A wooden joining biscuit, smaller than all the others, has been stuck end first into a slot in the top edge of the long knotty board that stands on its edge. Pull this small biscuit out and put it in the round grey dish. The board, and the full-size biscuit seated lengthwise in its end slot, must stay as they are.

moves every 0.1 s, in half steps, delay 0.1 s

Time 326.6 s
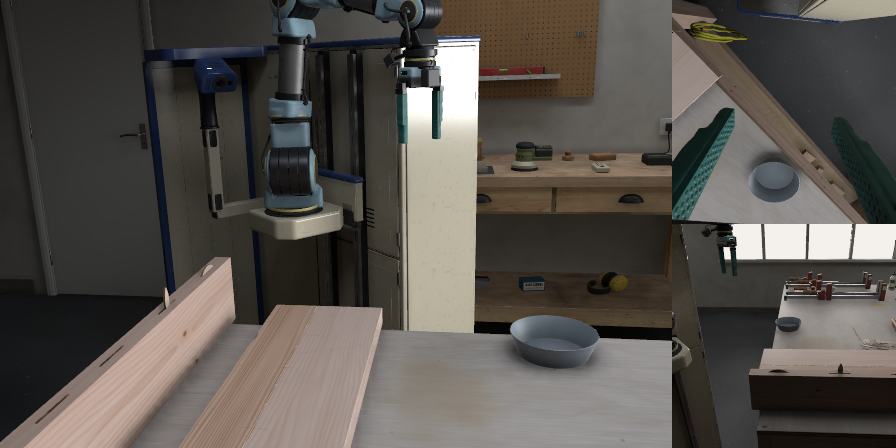C515 R544541583500600500582500557080e480463644

hold
R491500495500502500500
R476502483500506500500
R460502473500508500500
R447504463500510500500
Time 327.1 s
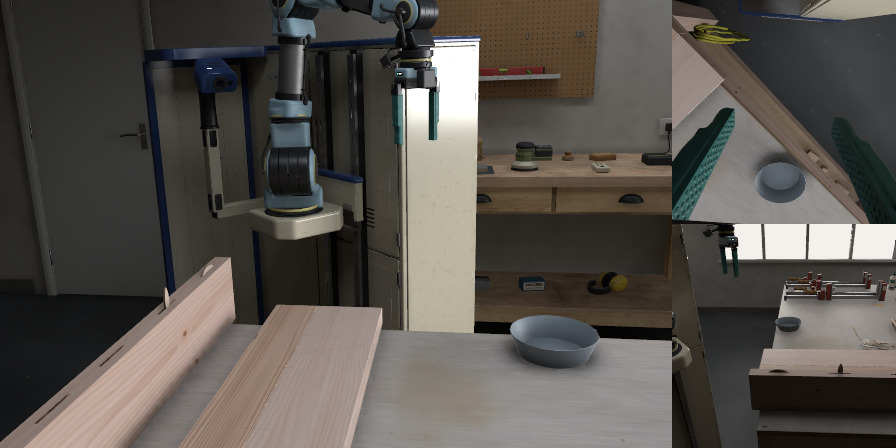C515 R539542579500600500584500554080e480463645

R434506453500512500500
R423508446500514500500
R414510441500514500500
R412510440500514500497
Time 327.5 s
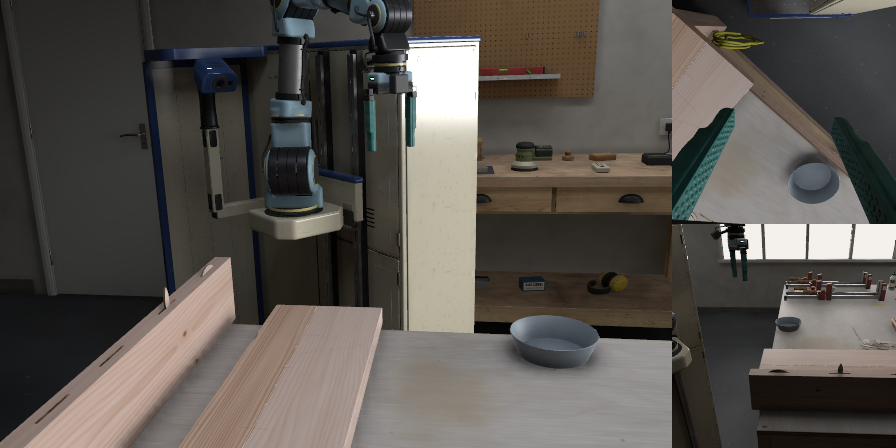C515 R523544568501600500589499546080e479463644

R411510438498516501500
R411510438498516501492
R411510438498516501500
R411510438500518500486
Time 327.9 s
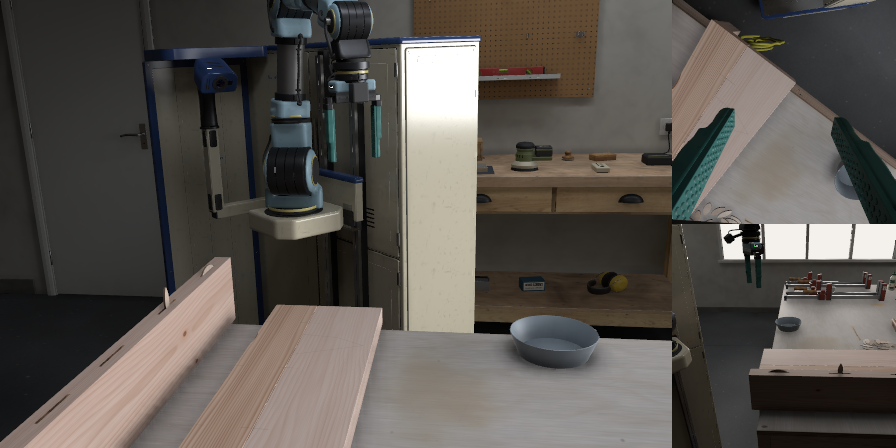C515 R502546553500600500594500533079e477463638

R411512438500518500500
R411512438498518501485
R411514438498518501500
R411516438498518501492
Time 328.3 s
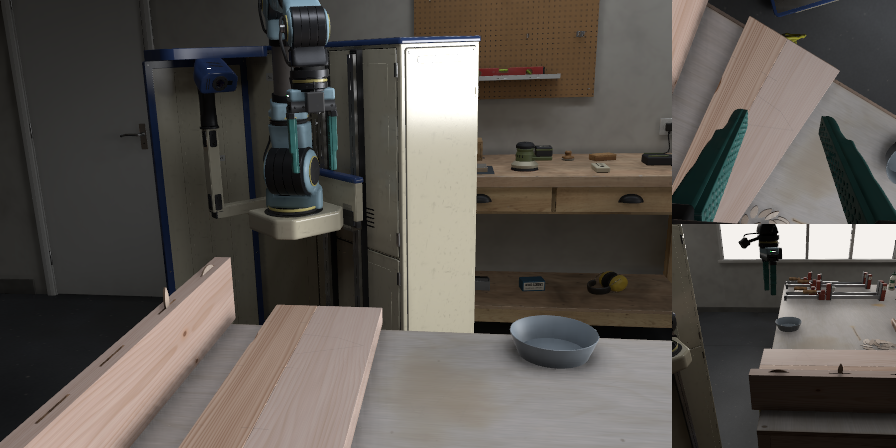C515 R485549541501600500598499521059e472464627

R414516438500518500500
R412516440500518500493
R412520440498518501500
R412520440498516501493
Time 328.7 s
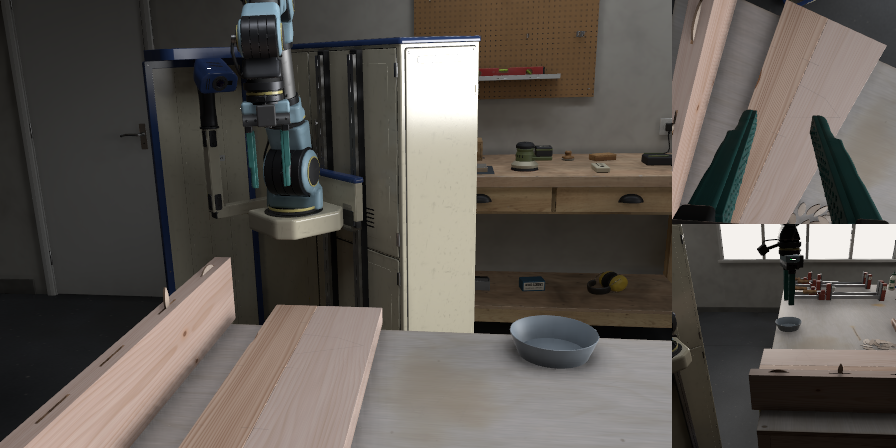C515 R464553526501600500600499507040e465467614

R415524440498516501500e455524438
R415528440498516501495
R415530440498516501500
R417534442500516500496
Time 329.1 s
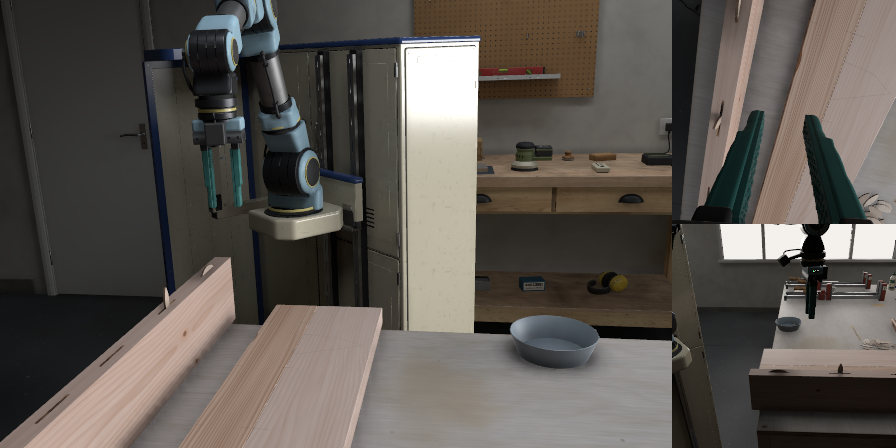C515 R446560512500600500600500495028e456473601

R422540445500514500500
R427546448498512501500
R439550457498512501500
R451552468498510501500
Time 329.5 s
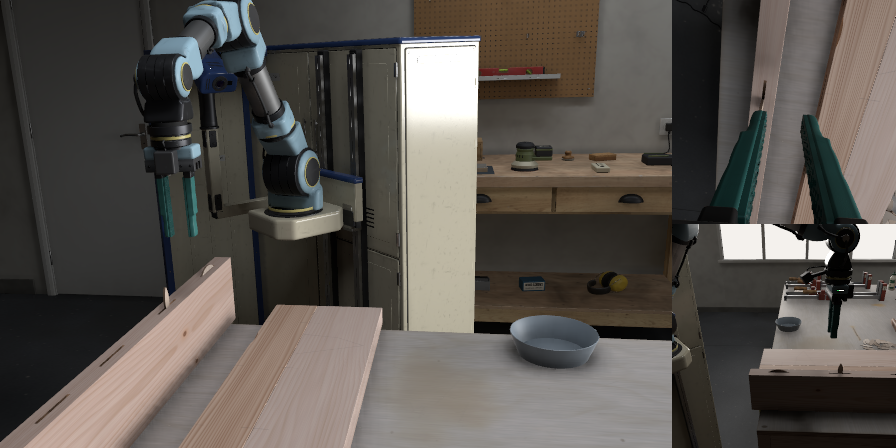C515 R432569503501600500599500486028e448481588

R467548478498508501500
R479546486
R488536492
R496528498500502500500
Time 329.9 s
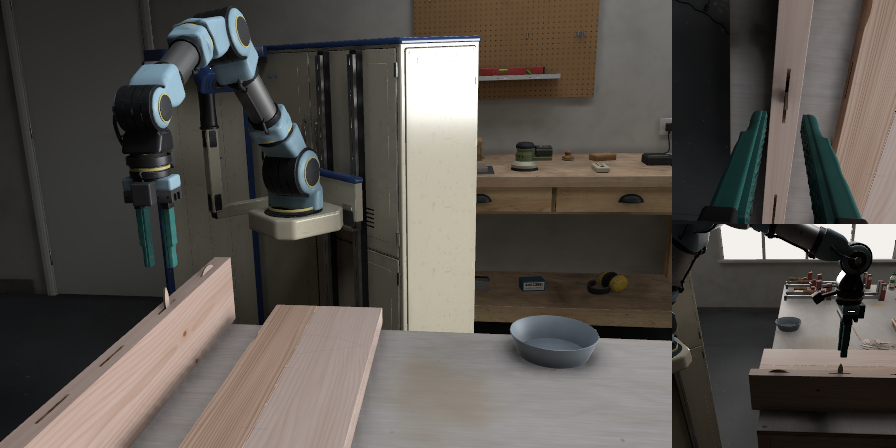C515 R427580499500600500598500482028e444486582

R498514501
R501504502
hold
hold
hold
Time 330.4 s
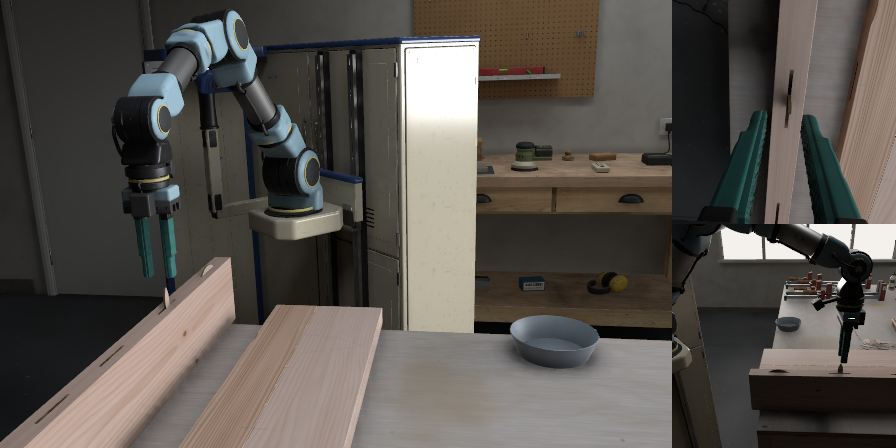C515 R427581499500600500598500482028e444487581

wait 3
R500496503
hold
hold
R501502502500500500494
R504516499
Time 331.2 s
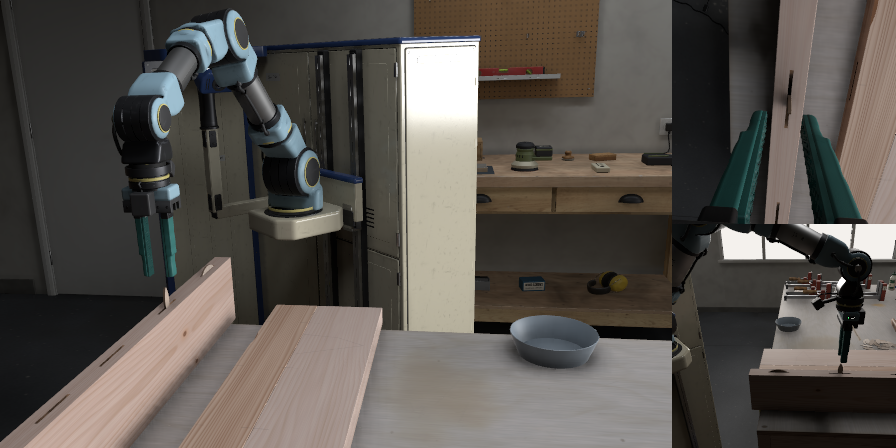C515 R427581499500600500598500482025e444487582

R507532499500500500492
R506538501
R504536502
R503528500
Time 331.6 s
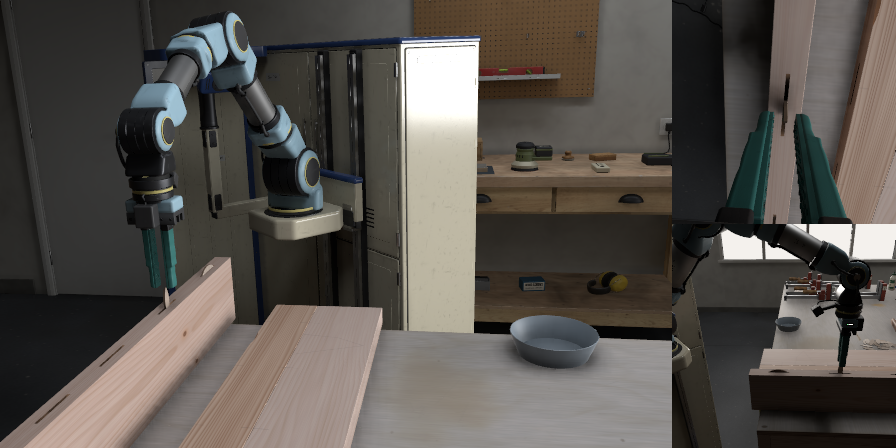C515 R428588499500600500598500482017e444488579

R501518502
R501508502
R501502502500500500497
hold
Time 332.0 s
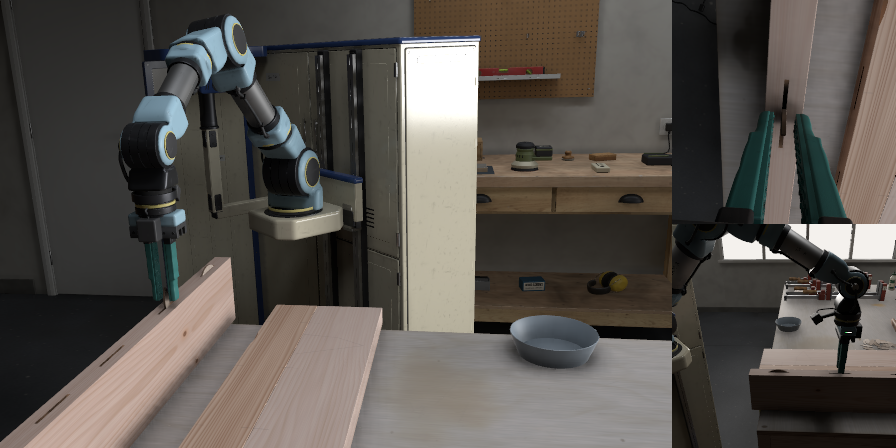C515 R428591499500600500598500482017e443489578

R498498501500500500486
hold
hold
hold
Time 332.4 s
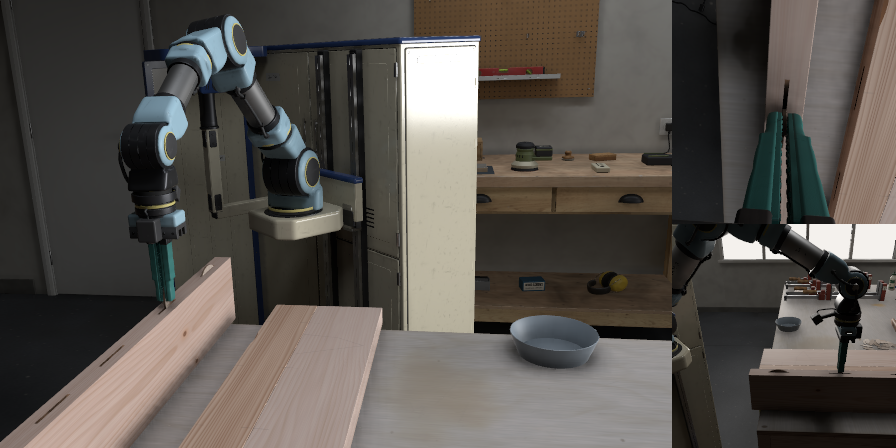C515 R428591499500600500598500482003e443489578

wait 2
R501490502
R501480502
R500470500
R503462500
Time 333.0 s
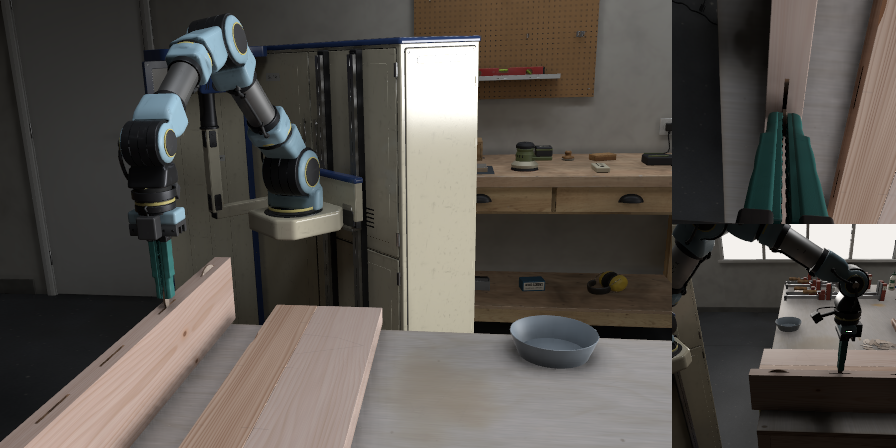C515 R428589499500600500598500482003e444488579

R513456503
R527456504
R549466504
R569476506499500498500
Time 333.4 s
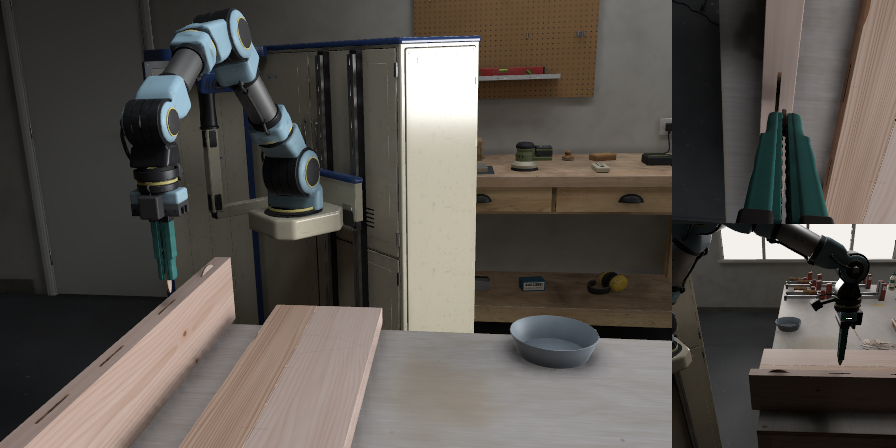C515 R432580499500600500598500482003e448485582

R586488508
R594494508496500498500
R604502508495498497500e528482516
R607504511495498494500
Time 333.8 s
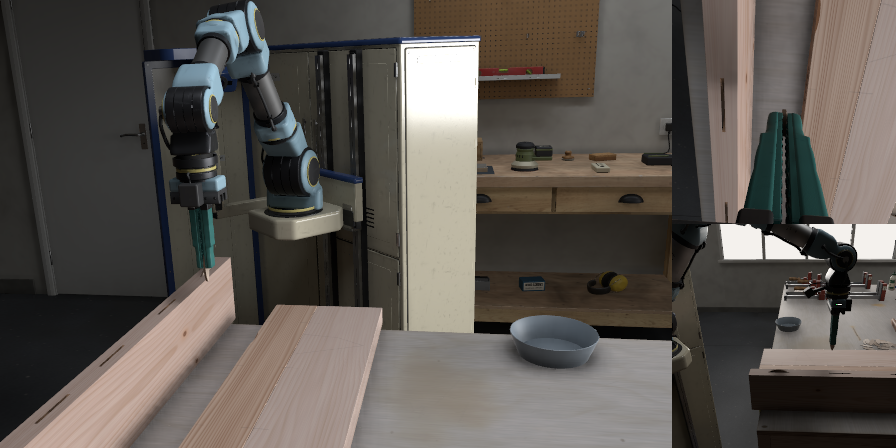C515 R451578500501600498598498482003e455481586

R608508510495500494500
R610508509495500494500
R610512509492500493500
R610512509492500493500
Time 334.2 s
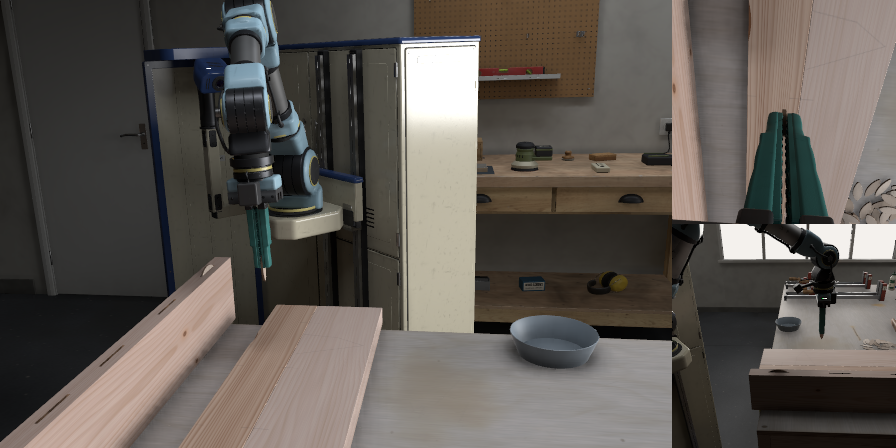C515 R475580502505600494598494483003e462478587

R610512509492498493500
R612514507494498492500
R609516507494500492500
R607518508491500492500
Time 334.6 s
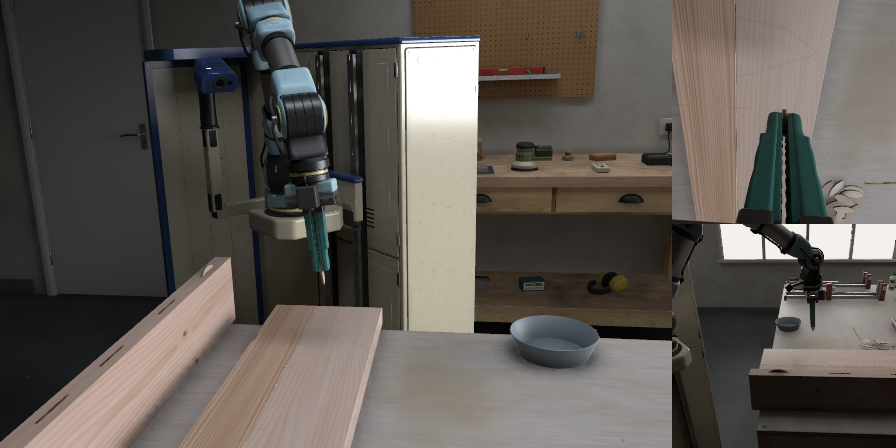C515 R499584504510599489598488484003e470478586

R610518509491498492500
R607516508491498492500
R609518507492500493500
R607520508492500493500
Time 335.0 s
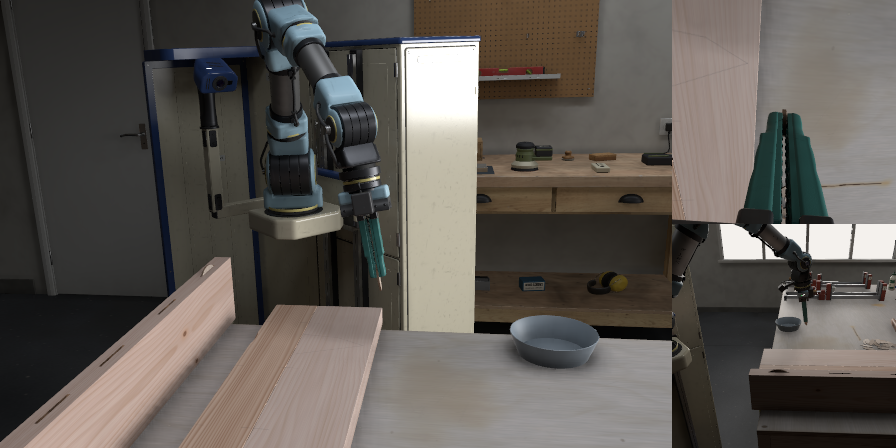C515 R522588506516597483597482485003e479480585

R607522508491498492500
R607520508491498492500
R608522510492500491500
R606522510494500492500
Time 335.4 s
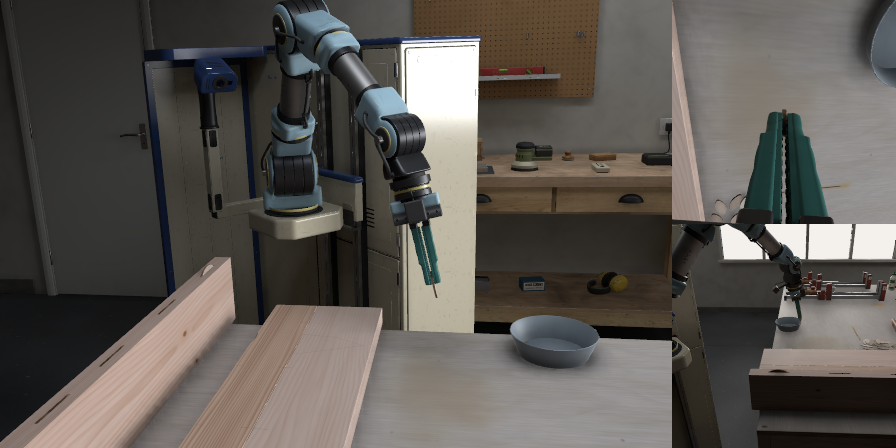C515 R546593507521595478596476487003e490483582

R606524507492498493500
R606526507492498493500
R602526508492500493500e561530492
R594526508492500493500
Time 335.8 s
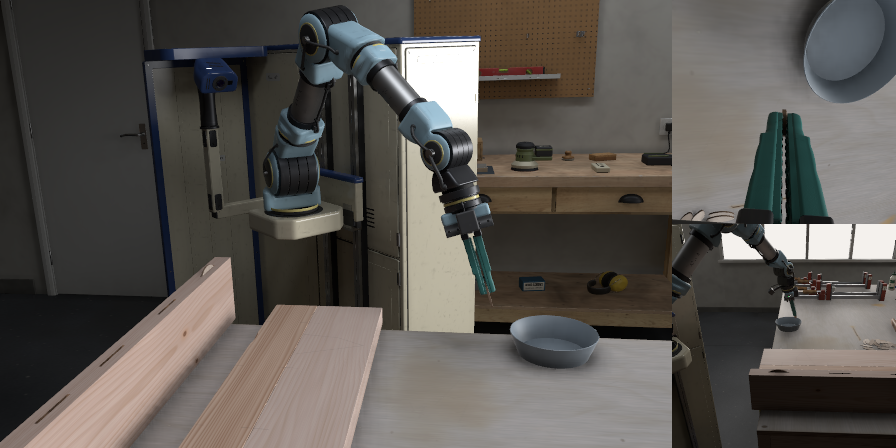C515 R569599509525593473595471489003e503489580

R585524506493500495500
R572522506493500495500
R558520505495498494500
R547518503496498495500
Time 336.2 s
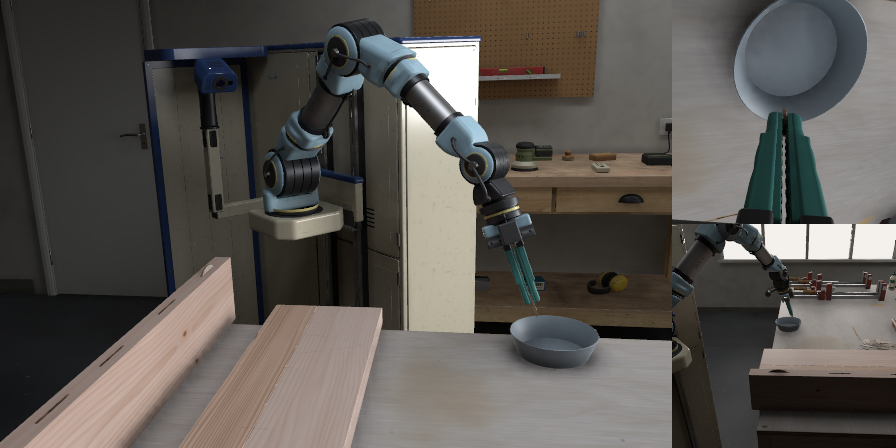C515 R588605511530590469594466491003e514495579

R532514502
R521510504
R508504501
hold
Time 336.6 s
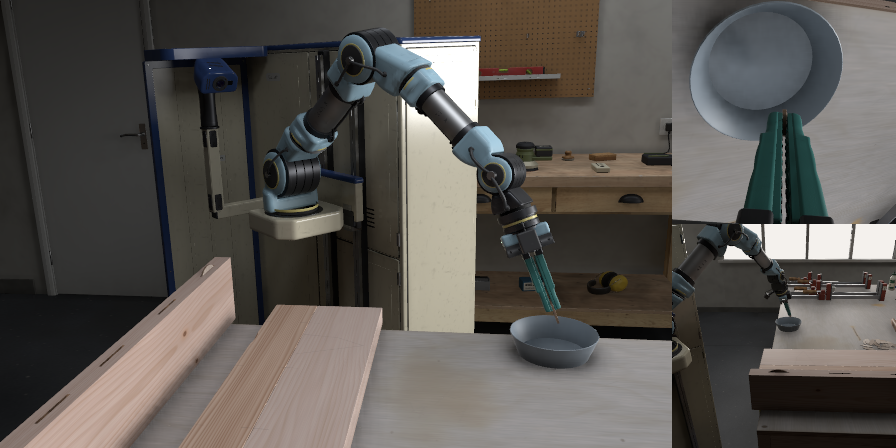C515 R593607511530590468593465492003e518498579

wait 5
R497498500
hold
hold
hold
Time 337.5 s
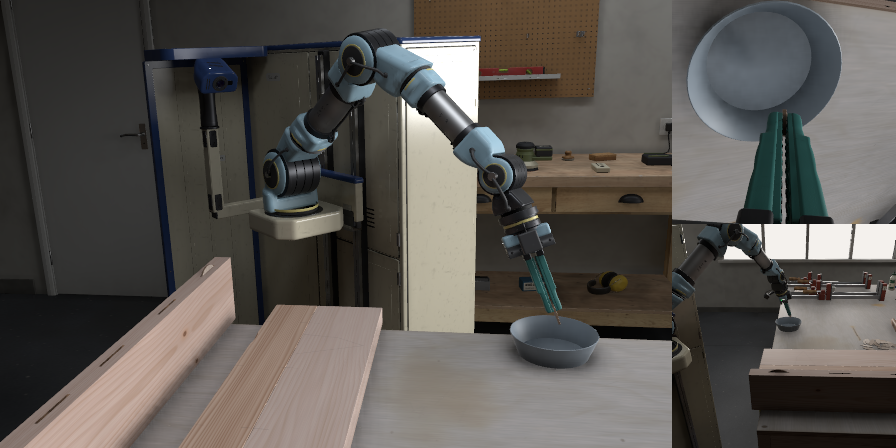C515 R593607511530590468593465492003e518498579

R498514501
R498530501
R498542501
R498542501
R500538500
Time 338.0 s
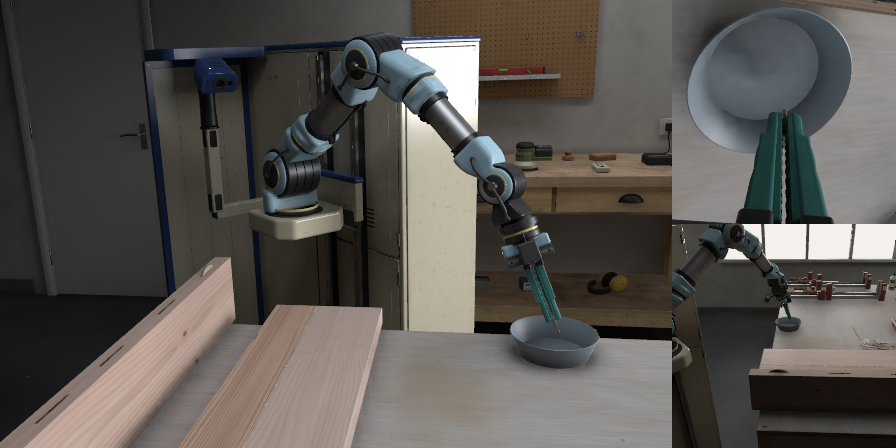C515 R593614511530590468593465492003e521502577

R498530501
R498520501
R498514501
R500508500
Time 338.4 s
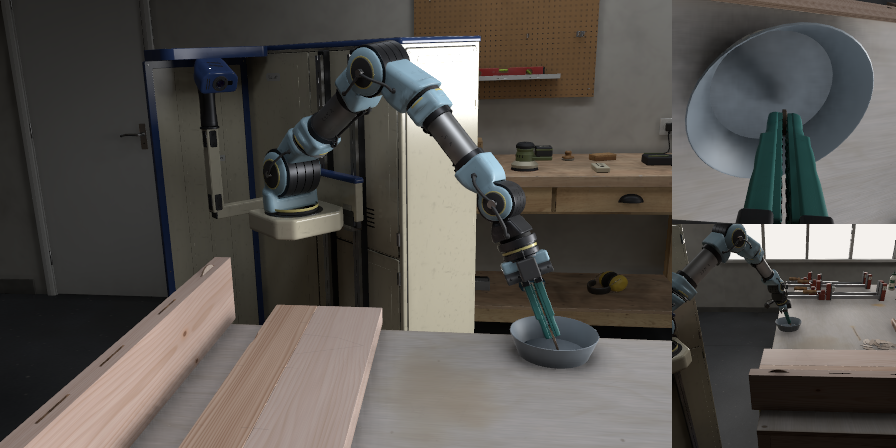C515 R593621511530590468593465492003e523505576

R500500500
hold
hold
R498498501500500500522
hold
